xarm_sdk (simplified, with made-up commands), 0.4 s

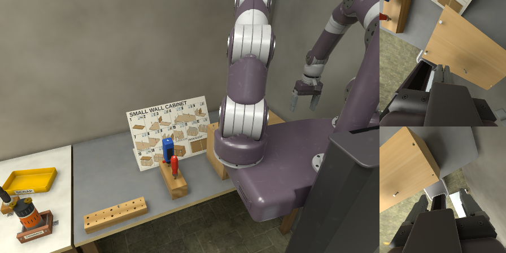R 378 -274 1123, -1 0 -100, -20 -98 0, 80. L 398 30 1117, 1 0 -100, 45 -89 0, 6. Base. Camera -371 429 1659, 80 -20 -57, -25 -97 -2
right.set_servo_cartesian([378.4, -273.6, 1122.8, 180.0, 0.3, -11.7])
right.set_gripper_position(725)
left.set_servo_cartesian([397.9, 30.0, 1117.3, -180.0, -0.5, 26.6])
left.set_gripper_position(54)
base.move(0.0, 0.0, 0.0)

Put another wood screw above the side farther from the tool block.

right.set_servo_cartesian([380.8, -274.4, 1121.7, 180.1, 0.4, -11.7])
left.set_servo_cartesian([400.3, 29.2, 1116.4, -179.8, -0.4, 26.6])
left.set_gripper_position(0)
base.move(34.4, -17.1, -9.6)
